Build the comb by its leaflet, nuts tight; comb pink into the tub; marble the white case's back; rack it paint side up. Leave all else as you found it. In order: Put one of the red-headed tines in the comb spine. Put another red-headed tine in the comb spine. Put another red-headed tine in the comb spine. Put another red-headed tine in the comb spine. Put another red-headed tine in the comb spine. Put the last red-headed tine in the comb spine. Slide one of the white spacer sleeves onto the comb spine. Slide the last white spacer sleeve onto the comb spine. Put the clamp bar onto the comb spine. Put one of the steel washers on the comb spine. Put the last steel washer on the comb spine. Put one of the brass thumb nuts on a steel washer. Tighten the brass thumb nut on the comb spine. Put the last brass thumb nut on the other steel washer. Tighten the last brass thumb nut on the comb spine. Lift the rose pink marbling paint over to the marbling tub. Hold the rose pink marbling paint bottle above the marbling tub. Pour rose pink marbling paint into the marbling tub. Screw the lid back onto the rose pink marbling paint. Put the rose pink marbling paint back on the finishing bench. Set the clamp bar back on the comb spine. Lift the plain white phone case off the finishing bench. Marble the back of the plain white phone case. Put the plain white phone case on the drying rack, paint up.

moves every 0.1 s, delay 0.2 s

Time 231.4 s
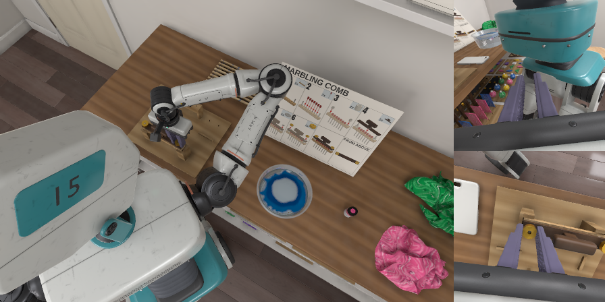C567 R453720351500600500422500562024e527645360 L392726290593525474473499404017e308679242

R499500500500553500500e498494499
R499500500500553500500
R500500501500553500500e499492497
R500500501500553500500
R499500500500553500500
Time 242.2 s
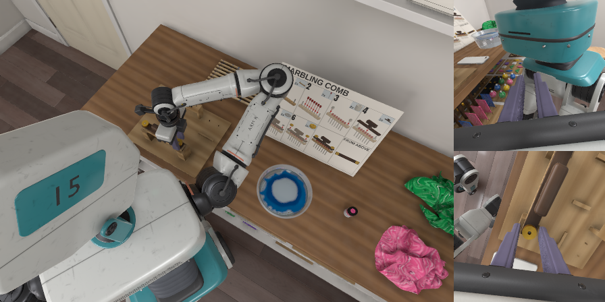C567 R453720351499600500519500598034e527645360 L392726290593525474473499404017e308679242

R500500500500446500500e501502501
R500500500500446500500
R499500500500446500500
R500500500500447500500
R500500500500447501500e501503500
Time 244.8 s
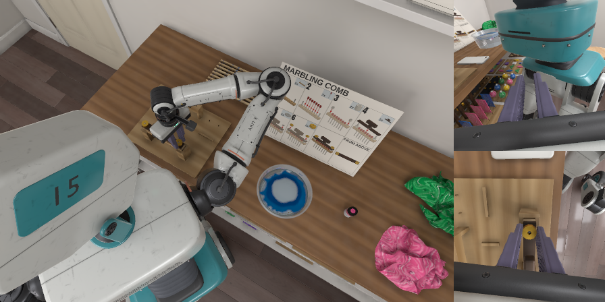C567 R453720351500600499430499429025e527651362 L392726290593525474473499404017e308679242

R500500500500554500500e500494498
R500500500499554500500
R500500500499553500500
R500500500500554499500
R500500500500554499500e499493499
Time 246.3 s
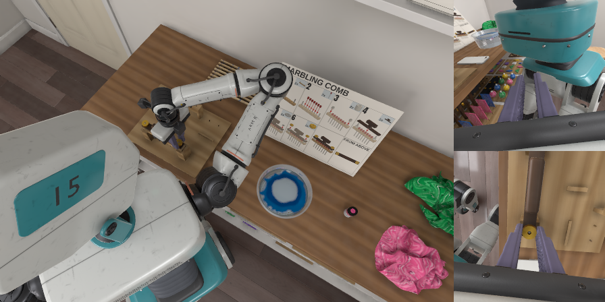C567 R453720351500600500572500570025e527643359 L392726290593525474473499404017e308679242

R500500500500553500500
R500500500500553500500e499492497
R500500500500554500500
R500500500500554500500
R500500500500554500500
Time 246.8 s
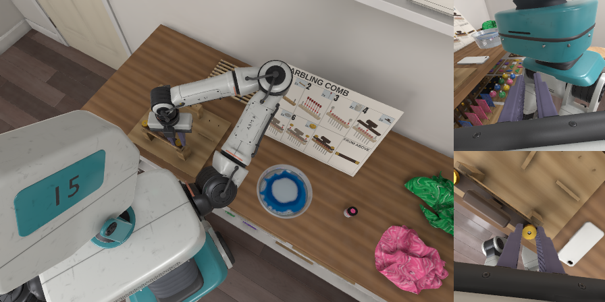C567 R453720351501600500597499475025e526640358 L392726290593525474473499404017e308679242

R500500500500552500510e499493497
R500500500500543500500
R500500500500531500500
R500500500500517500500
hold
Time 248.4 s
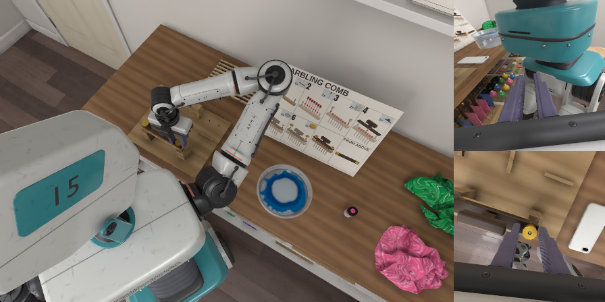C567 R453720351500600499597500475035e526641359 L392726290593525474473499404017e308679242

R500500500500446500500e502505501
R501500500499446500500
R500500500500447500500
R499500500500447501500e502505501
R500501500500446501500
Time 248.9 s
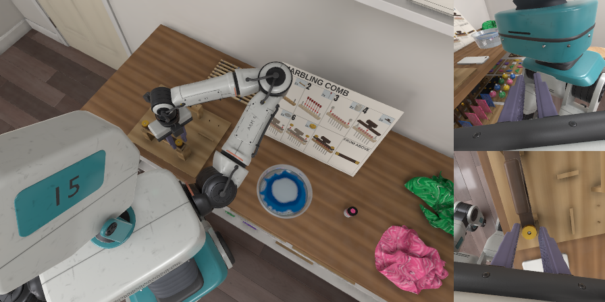C567 R453720351500600500572500570035e527643360 L392726290593525474473499404017e308679242

R500500500500446500500
R500500500500447500500e500503501
R500500500500447500500
R500500500500446500500
R500501500500446500500e500504501
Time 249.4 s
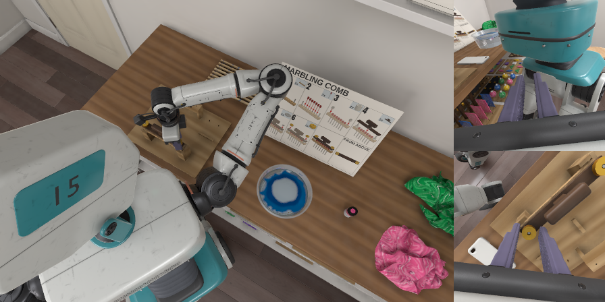C567 R453721351499600500478500598035e527646360 L392726290593525474473499404017e308679242

R500501500500447500500
R500500499500447500500
R500500500500446500500e500502501
R500500500500446500500
R500500500500447500500
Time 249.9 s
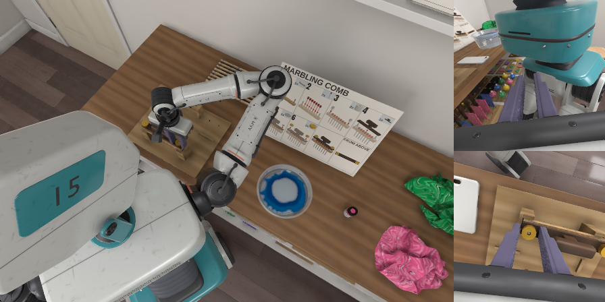C567 R453721351500600499405500532035e527649361 L392726290593525474473499404017e308679242

R500500500500447500500e501502501
R500500500500446500500
R500500500500446500500
R500500500500447500500
R500500500500448500465e500501501
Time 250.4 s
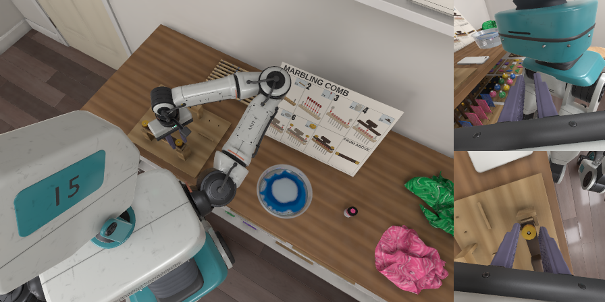C567 R453721351500600499424499435035e527650362 L392726290593525474473499404017e308679242

R500500500500457500500
R500500500500469500500
R500500501500483500500
hold
R500501500
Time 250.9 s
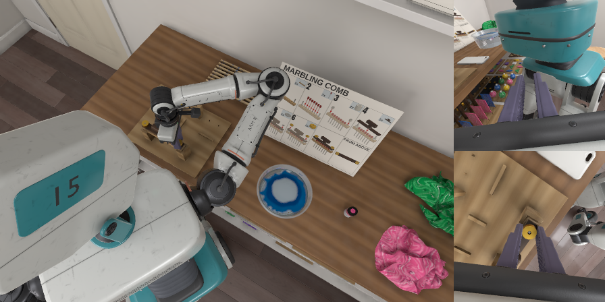C567 R453721351500600499491499400025e527652362 L392726290593525474473499404017e308679242

hold
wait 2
R500500500500514500500
R500500500500530500500
R500501500500542500500e501495498
R500501500500550500500
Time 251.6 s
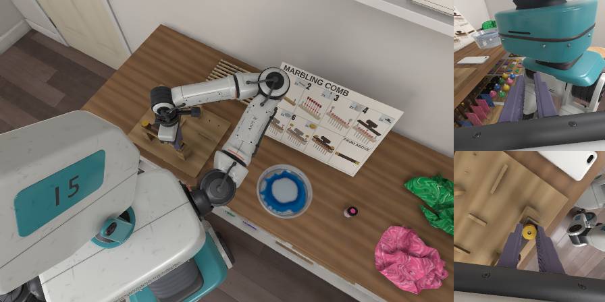C567 R453721351500600499485499401025e527652362 L392726290593525474473499404017e308679242

R500501500500553500500
R500501500500554500500e499497499
R500501500500554499500
R500501499500553499500
R500501500499553500500e500495498
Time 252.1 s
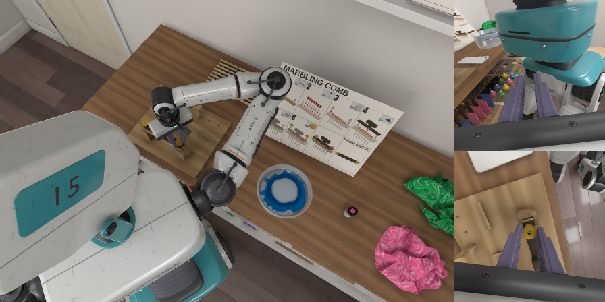C567 R453721351500600499407499462025e527650362 L392726290593525474473499404017e308679242

R500501500499554500500
R500501500499554500500
R500501500499553499500e498495499
R500501500499554499500
R499501500499554499500
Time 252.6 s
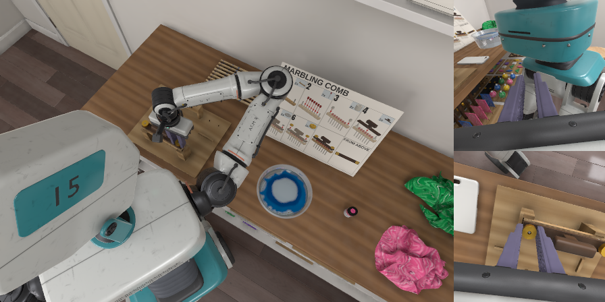C567 R453721351499600500414499551025e528649361 L392726290593525474473499404017e309679242

R499501500499553499500
R499501500499553499500e498494500
R499501500500554500500
R499501500500554500500e498494499
R499501501499554500500
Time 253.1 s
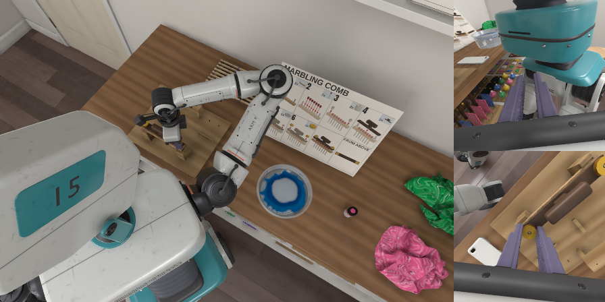C567 R453721351500600500498500600025e527646360 L392726290593525474473499404017e308679242

R499501501499554500500e499494498
R499501501500553500500
R499501501500553500500
R500501501500554500500e498494498
R500501501500554500500
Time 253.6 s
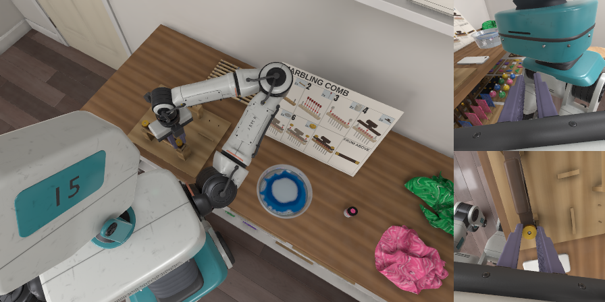C567 R453721351500600500584500554025e527643359 L392726290593525474473499404017e308679242

R500501501500554499500
R500501501500554499500
R500501500500553500500e498492497
R500501500500552500510
R500501500500543499500
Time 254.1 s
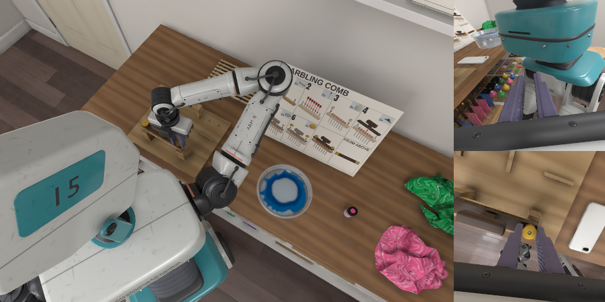C567 R453721351500600499589499455025e526641359 L392726290593525474473499404017e308679242

R500501500500531499500
R500501500500517500500
hold
hold
hold
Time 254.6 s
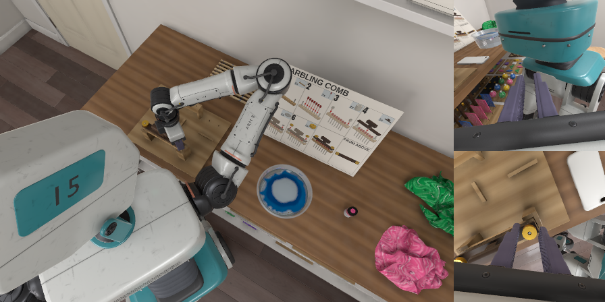C567 R453721351501600499540499409035e526638358 L392726290593525474473499404017e308679242

hold
R500500500500486500500
R500500500500470500500
R500500500500458500500e501502501
R500500500501450501500
R500500500501447501500
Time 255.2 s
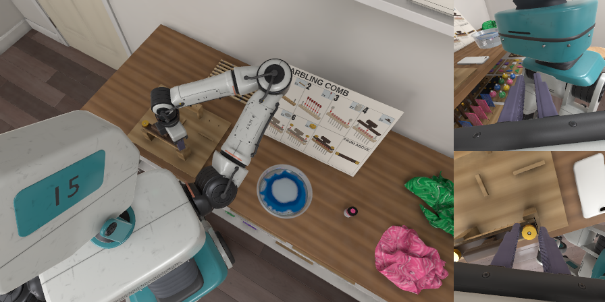C567 R453721351501600499566499425035e526639358 L392726290593525474473499404017e308679242

R500500500500447500500e500505502
R500500500500447500500
R500500500500446500500
R500500500500446500500e501505502
R500500501500446500500
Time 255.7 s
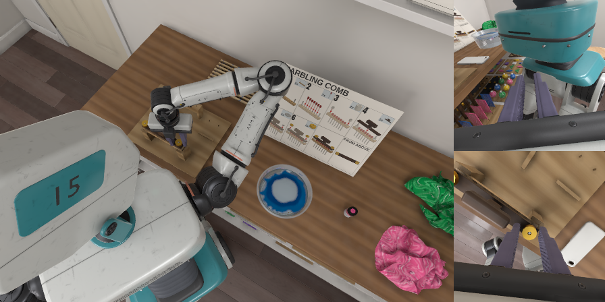C567 R453721351500600500600500505035e527642359 L392726290593525474473499404017e308679242

R500499500500447500500e501503501
R500500500500447501500
R500500500500446501500
R500500500500446500500e500503501
R500500500500447500500
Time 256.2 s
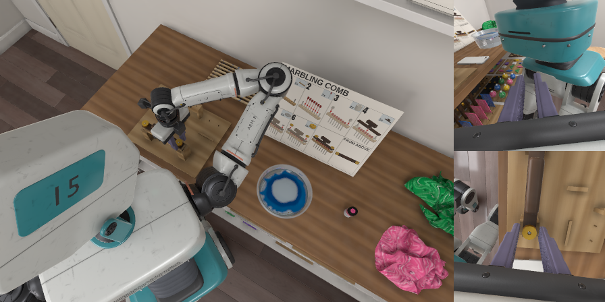C567 R453721351500600500548500588035e527645360 L392726290593525474473499404017e308679242

R499500500500447500500
R500500500500446500500e500503501
R500500500500446500500
R500500499500447500500
R500500500500447500500e501503501
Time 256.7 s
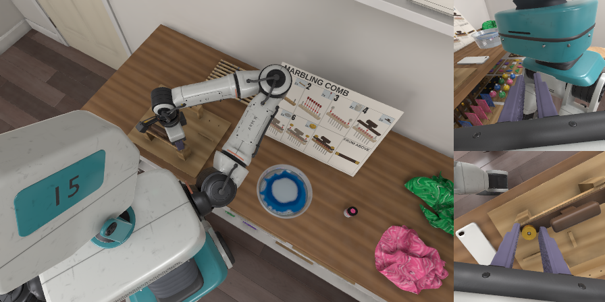C567 R453721351500600500449500586035e527647361 L392726290593525474473499404017e308679242

R500500500500446501500
R500500500500446500500
R500500500500447500500e499501501
R500500500500447500500
R500500500500446500500
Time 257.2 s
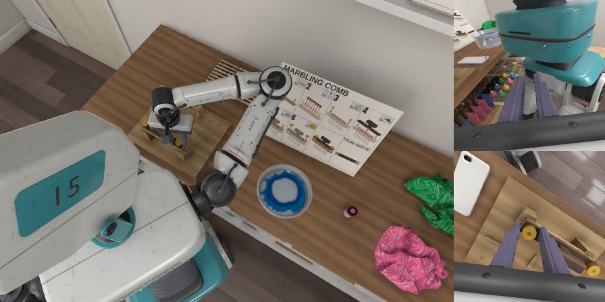C567 R453721351500600499400500502035e527650361 L392726290593525474473499404017e308679242

R500500500500446500500
R500500501500447500500e500502501
R500500500500448500465
R500499500500457500500
R500500500500469500500
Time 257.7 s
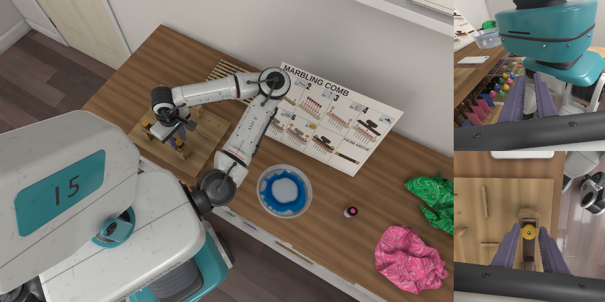C567 R453721351500600499446499416035e527651362 L392726290593525474473499404017e308679242

R500500500501483500500
hold
hold
hold
R500500500500500501500
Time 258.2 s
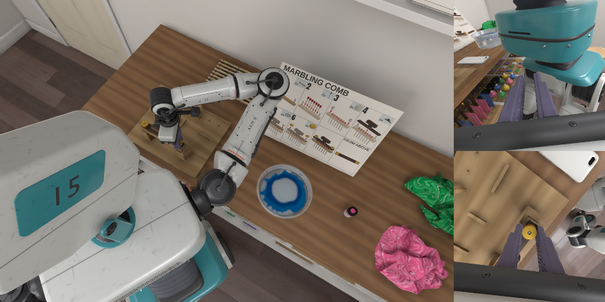C567 R453721351501600499493499400025e526652363 L392726290593525474473499404017e308679242

hold
hold
R500500500500515500500e501496499
R500500500500531500500
R500500500500542500500
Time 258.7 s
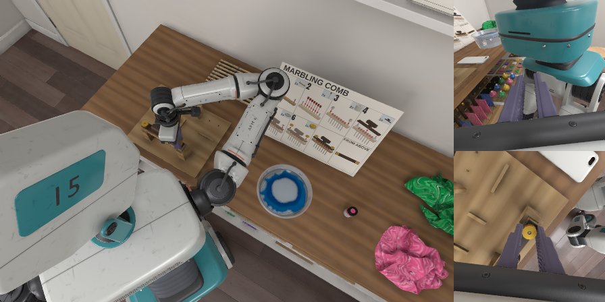C567 R453721351501600499490499400025e527653362 L392726290593525474473499404017e308679242

R500500500500550500500e501496498
R500500500500553500500
R500500500500554500500
R500500500500554500500e499497499
R500500500500554499500
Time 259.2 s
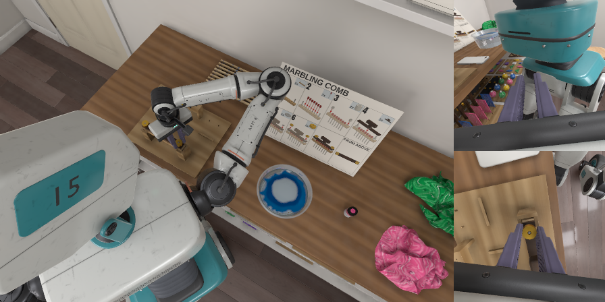C567 R453721351500600499417499444025e527651362 L392726290593525474473499404017e308679242

R500500500499555499500e499494499
R500500500499555500500
R500500500499554500500
R500501500500554499500e499496500
R500501500500554499500
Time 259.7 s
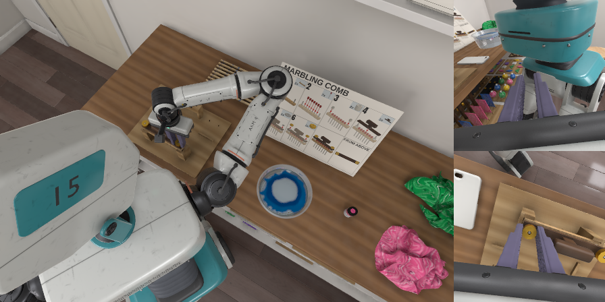C567 R453721351499600499410499544025e528649361 L392726290593525474473499404017e308679242

R500500500499554499500e498494499
R500500501499554500500
R500500500499555500500
R499500500500555500500e498493499
R499500500500554499500
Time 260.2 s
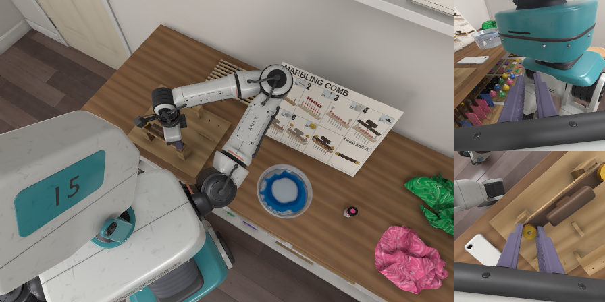C567 R453721351499600500491500600025e528647360 L392726290593525474473499404017e308679242

R499500500500554500500
R500500501500554500500e500495498
R500500501500554500500
R499500500500554500500
R499500500500554500500e499493498
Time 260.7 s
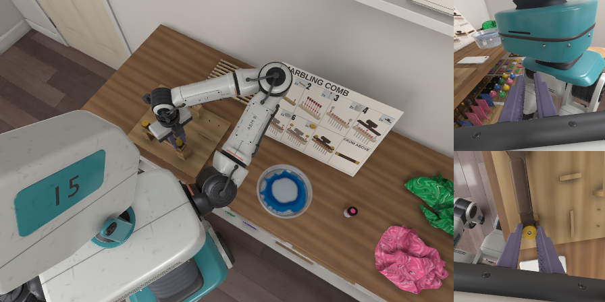C567 R453721351500600500581500558025e527644360 L392726290593525474473499404017e308679242

R500500501500553500500
R500500501500546500500
R500500501501537500500
R500500501501532500500e499494498
R500500501501529500500
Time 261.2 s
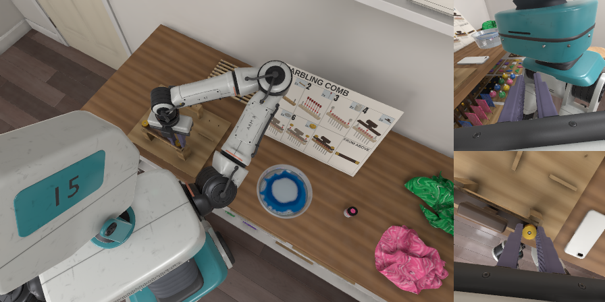C567 R453721351500600499595499470025e526641359 L392726290593525474473499404017e308679242

R500500501500528500500
R500500500500528500500
R500500500500528500500
R500500500500527500500
R500500500500523500500e498495498
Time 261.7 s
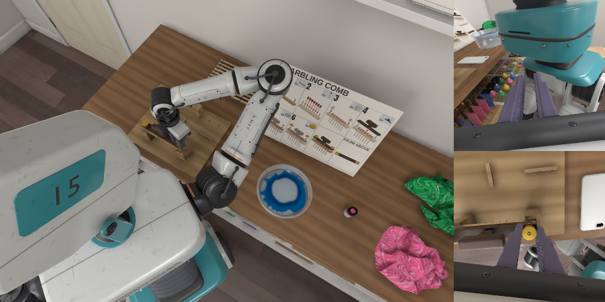C567 R453721351500600499563499423024e526639358 L392726290593525474473499404017e308679242

R500500500500519500500
R499500500500512500500
hold
hold
R500500500500502500511
